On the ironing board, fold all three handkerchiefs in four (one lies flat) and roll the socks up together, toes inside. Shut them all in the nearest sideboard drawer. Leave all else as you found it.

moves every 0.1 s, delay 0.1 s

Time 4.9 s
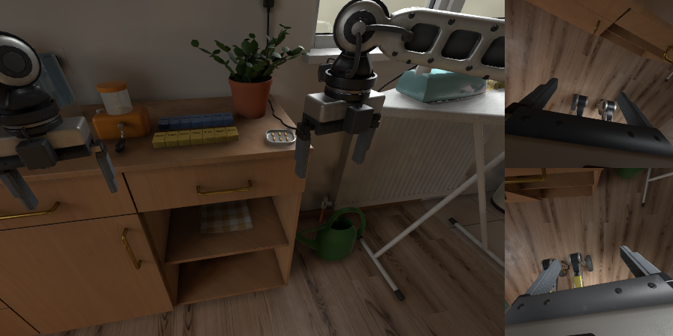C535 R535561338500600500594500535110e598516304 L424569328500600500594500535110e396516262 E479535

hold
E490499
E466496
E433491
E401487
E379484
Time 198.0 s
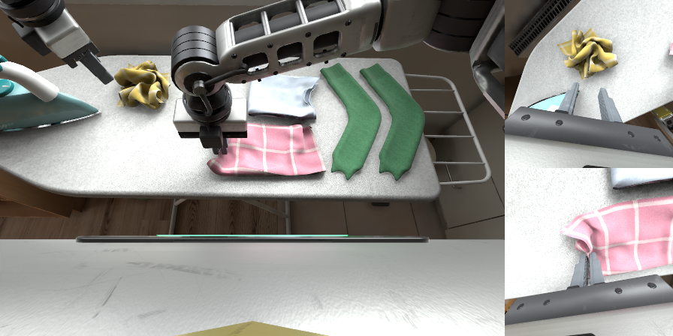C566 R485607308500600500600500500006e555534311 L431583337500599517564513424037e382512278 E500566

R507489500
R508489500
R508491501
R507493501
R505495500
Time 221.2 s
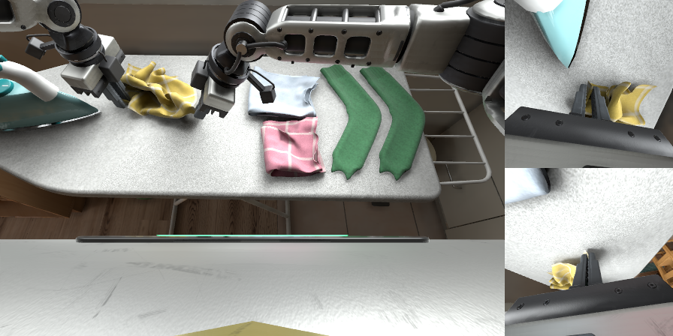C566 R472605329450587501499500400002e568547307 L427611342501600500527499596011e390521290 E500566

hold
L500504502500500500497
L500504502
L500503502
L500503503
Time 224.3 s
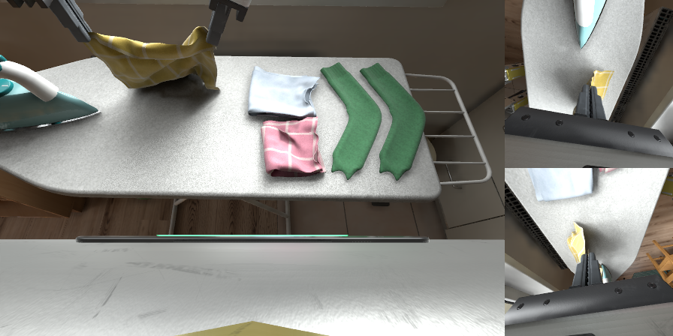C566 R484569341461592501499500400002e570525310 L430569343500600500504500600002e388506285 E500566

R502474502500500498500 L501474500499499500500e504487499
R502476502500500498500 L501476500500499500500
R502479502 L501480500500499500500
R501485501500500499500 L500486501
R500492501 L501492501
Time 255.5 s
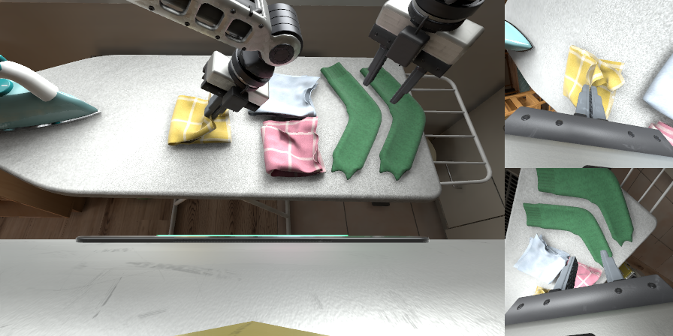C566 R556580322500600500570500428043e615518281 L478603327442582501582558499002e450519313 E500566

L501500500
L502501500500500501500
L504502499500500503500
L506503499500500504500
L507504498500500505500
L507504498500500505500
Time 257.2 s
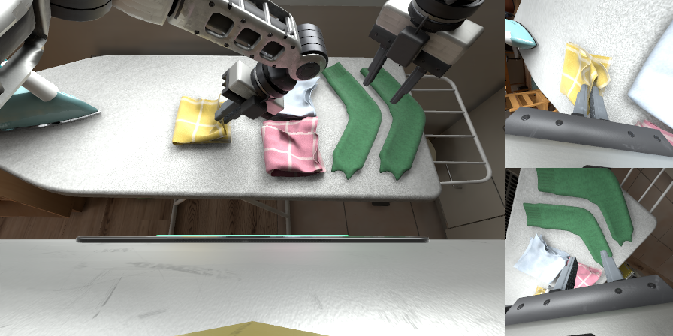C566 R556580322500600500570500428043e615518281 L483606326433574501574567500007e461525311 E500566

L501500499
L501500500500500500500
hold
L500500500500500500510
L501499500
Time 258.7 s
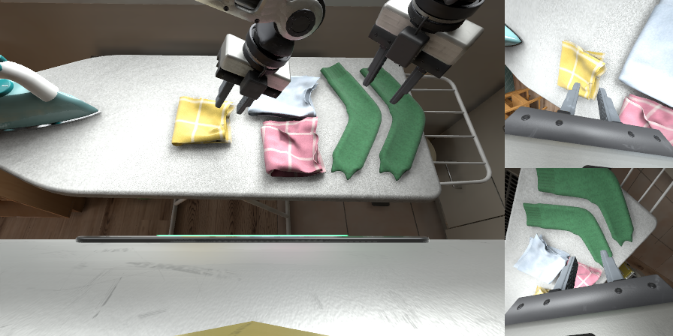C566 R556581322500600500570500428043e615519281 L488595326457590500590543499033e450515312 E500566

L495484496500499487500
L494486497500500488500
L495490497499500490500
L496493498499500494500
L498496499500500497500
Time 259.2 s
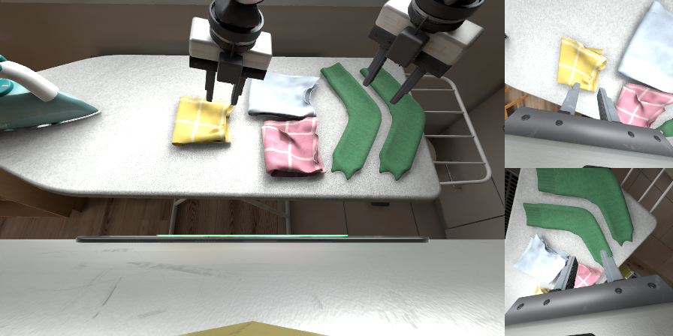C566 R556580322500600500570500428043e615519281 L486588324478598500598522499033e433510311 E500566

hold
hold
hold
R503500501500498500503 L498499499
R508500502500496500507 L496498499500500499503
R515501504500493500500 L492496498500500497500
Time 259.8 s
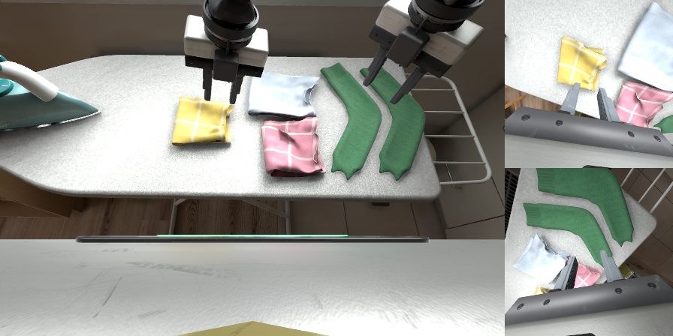C566 R556580322500600500570500429043e615519281 L485587324479598500598521499033e430509310 E500566

R521503505500490500507 L488494496500500496500
R525505506500488500500 L485493495500500495500
R527507507500486500506 L483492495500500495503
R527509507500485500500 L482492495500500495500e473494488
R526510507500485500506 L482494494500500495500
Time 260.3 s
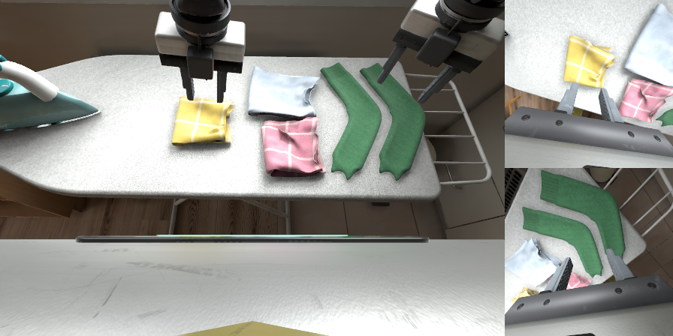C566 R567582325500600500583500444063e619520275 L479584322487599500599513499039e419508307 E500566

R524512507500485500500 L482495494500500495500
R522513507500485499507 L481496494500500495504
R520514506500485499500 L482497494500500495500
R519515506500485500506 L482498494500500495500
R517518506501485500500 L481499494
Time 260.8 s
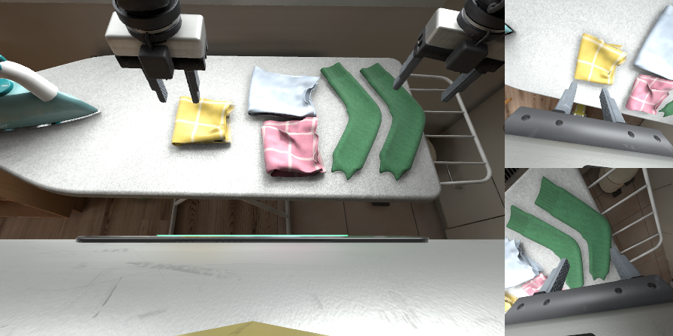C566 R580589328500600499595500469076e622523271 L469581319496600500600504499043e404507299 E500566

R515519506501485500504 L481500494500500499500
R513520504500486500500 L483500495
R510520504500489500500 L486500495499500500500
R506516503500492500500 L490500497
R503509502500495500500 L494500498
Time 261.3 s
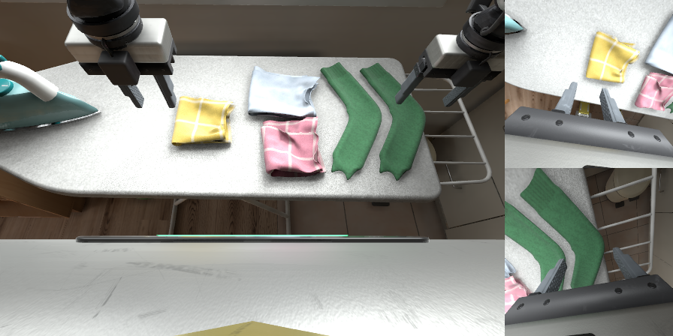C566 R588599331500600500600500494086e622526270 L460581316500600500600500499043e394509292 E500566

R501504501 L497500499
R500501500
hold
hold
R500501500e500495501
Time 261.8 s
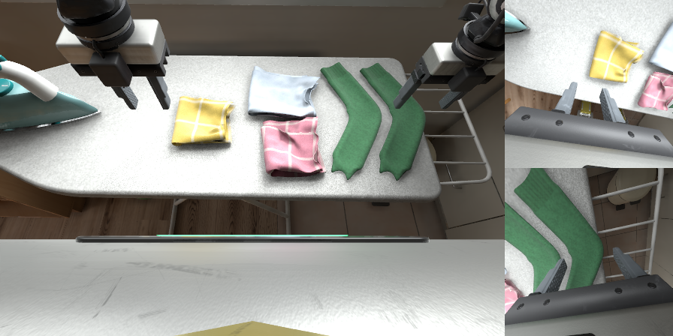C566 R588602331500600500600500499086e622527270 L458581315499600500600501499043e393509290 E500566

R499502500e499497502
R498504500
R498507500500500500495
R498509500
R498510499
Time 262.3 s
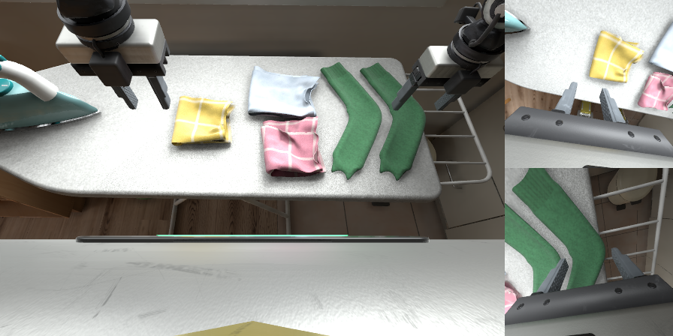C566 R588604331500600500600500499081e621526271 L458580315499600500600501499043e393509290 E500566

R499509500
R500509500
R500509500
R500508500
R500505501
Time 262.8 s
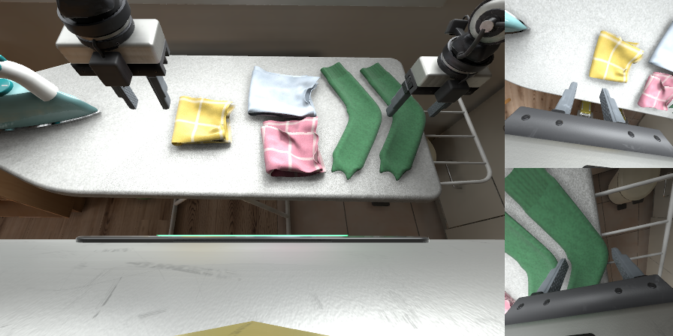C566 R587609331500600500600500499081e621528272 L458580315499600500600501499043e393509290 E500566

R500503500
R500502500
hold
hold
hold
R500500500500500500497
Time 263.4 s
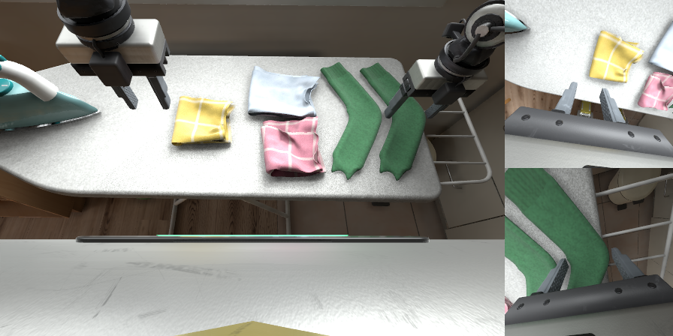C566 R587610331500600500600500499081e620528273 L458580315499600500600501499043e393509290 E500566

hold
R500500500500500500496
hold
R500500500500500500493
hold
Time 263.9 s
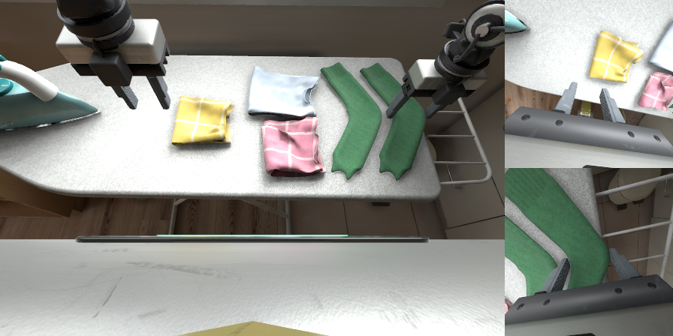C566 R587610331500600500600500499074e620528273 L458580315499600500600501499043e393509290 E500566

hold
hold
R500500500500500500494
hold
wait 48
R500500500500500500493
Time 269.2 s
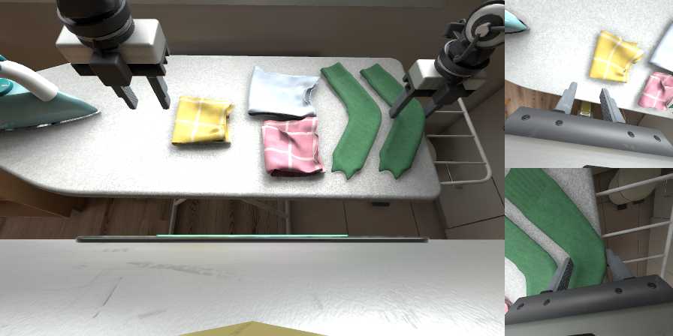C566 R587610331500600500600500499061e620528273 L458580315499600500600501499043e393509290 E500566

hold
hold
hold
R500500500500500500494
hold
hold
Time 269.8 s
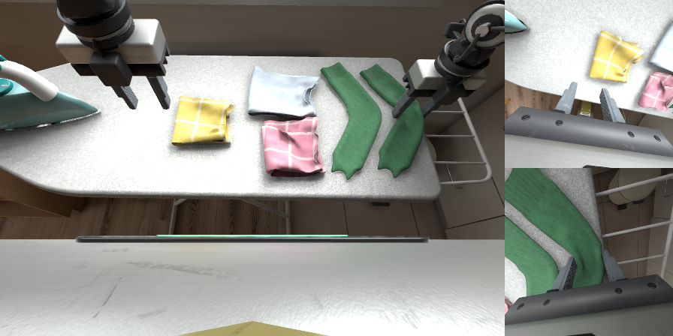C566 R587610331500600500600500499048e620528273 L458580315499600500600501499043e393509290 E500566

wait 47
R500500500500500500493
hold
hold
hold
R500500500500500500494
hold
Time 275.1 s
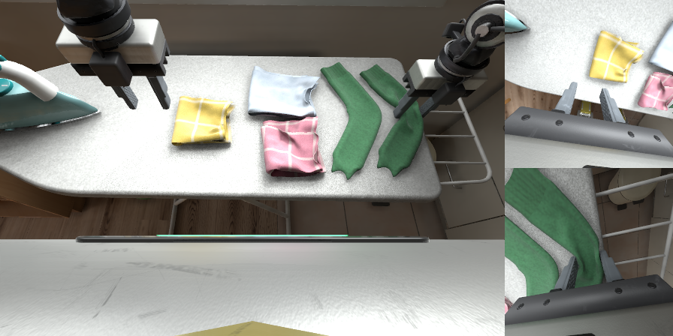C566 R587610331500600500600500499041e620528273 L458580315499600500600501499043e393509290 E500566

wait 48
R500500500500500500495
hold
hold
hold
R500500500500500500497
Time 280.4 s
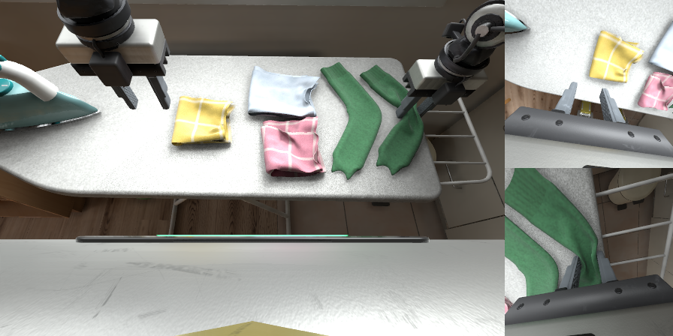C566 R587610331500600500600500499030e620528273 L458580315499600500600501499043e393509290 E500566

R500500500500500500508
hold
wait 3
R500499500
R500497500500500500497
R500494500500500500509
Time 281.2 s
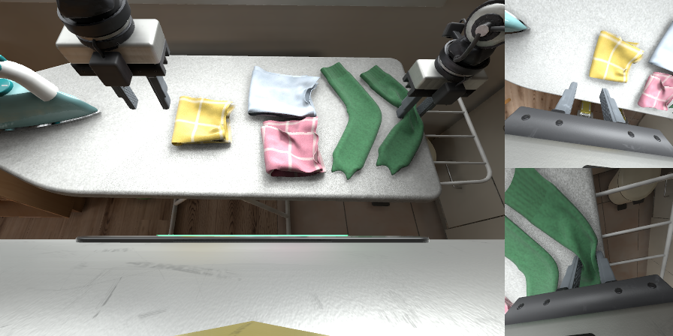C566 R587610331500600500600500499028e620528273 L458580315499600500600501499043e393509290 E500566

R500492500
R500490500500500500497
R500489500500500500496
R500489500
R500489500
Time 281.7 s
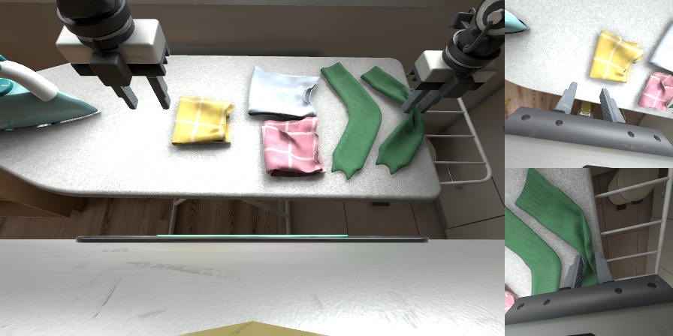C566 R587605331500600500600500499023e621527272 L458580315499600500600501499043e393509290 E500566

R500488500
R500488500
R500490499
R500492499
R500494500
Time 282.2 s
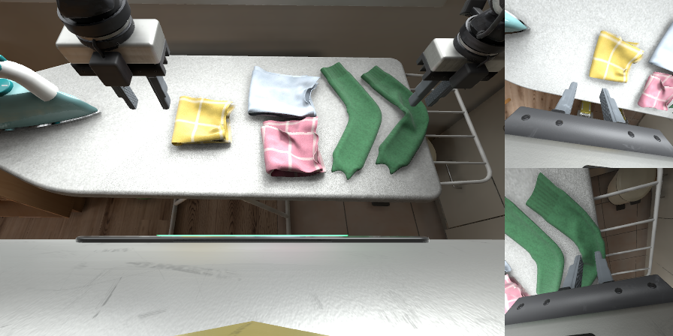C566 R587599331500600500600500499023e622526270 L458580315499600500600501499043e393509290 E500566

R500496501
hold
hold
hold
R499500498500501500500
R499500497500503500503
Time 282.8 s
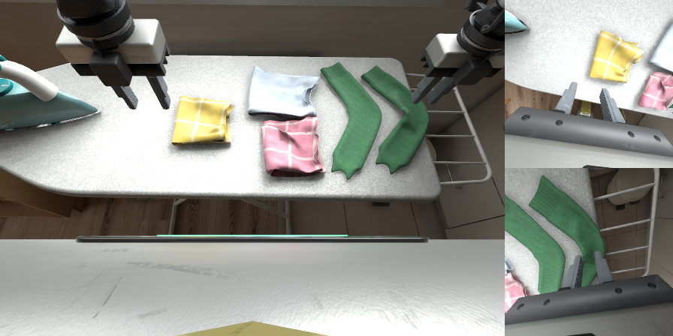C566 R587598331500600500600500498023e622525270 L458580315499600500600501499043e393509290 E500566

R498499494500507500500
R497499492500510500503
R496499490500513500500
R495499488500514500503
R495499488500515500500
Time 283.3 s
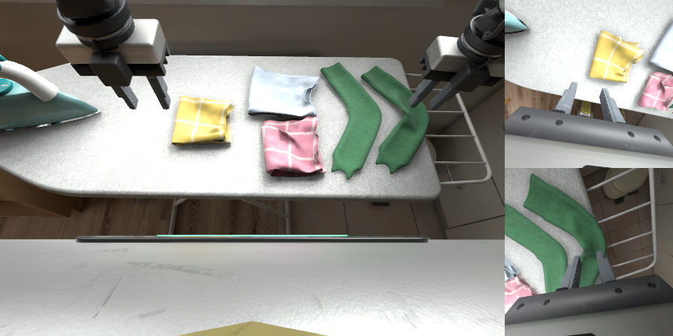C566 R586597327500600500598500481032e623525268 L458580315499600500600501499043e393509290 E500566

R496499488500515500500
R496499488500515500500
R495499488500515500505
R495499488499515500500
R495500488499514500500
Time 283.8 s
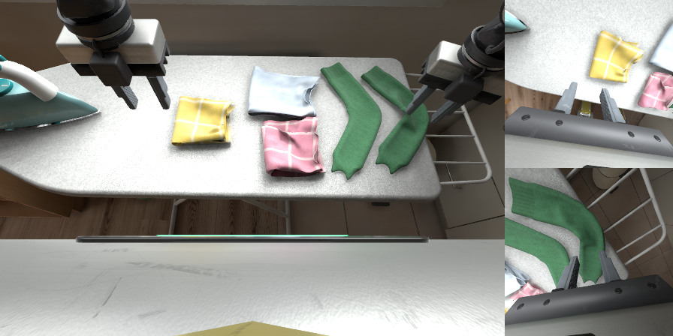C566 R583597320500600500589500455037e625525264 L458580315499600500600501499043e393509290 E500566

R496500489500514500500e502497496
R496500489500515500505
R495500489500515500500
R495500489500515500500
R495500489500515500500
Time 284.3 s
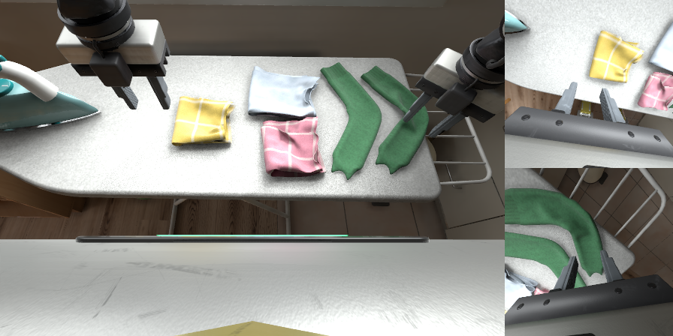C566 R580597314500600500574500432042e626525261 L458581315499600500600501499043e393509290 E500566

R495500489500515500500
R496501489500514500500
R496501489499514500503
R495502489499515500500
R495503490500515500500
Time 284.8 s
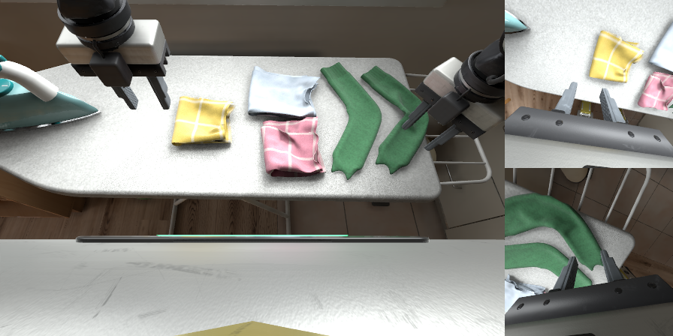C566 R578597309500600500555500416043e626525259 L458581315499600500600501499043e393509291 E500566

R495504490500515500500
R495504489500515500500
R495505489500515500500
R495505490500514500500
R495506490500514500500
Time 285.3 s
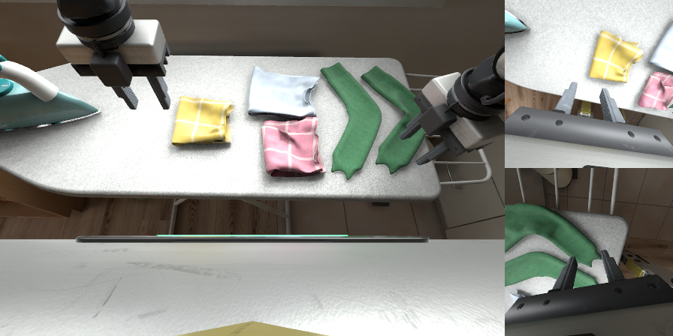C566 R575599303500600500526500403045e627526257 L458581315499600500600501499043e393509291 E500566

R495506490500515500500
R496505492500513500500
R496504493500511501500
R497504495500508500500
R499502497500505500500
